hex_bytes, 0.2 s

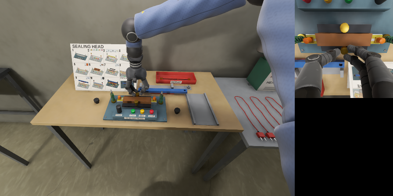R -61 508 585, -1 100 0, -99 -1 10, 13, tips 0 -21 176, 15 19 178, -15 10 177. Base. Head -4 43. Camera 572, 0 69 72, 100 0 0

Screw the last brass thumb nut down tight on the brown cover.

800800800800800800D988007B0802800850802800877805800800800800800
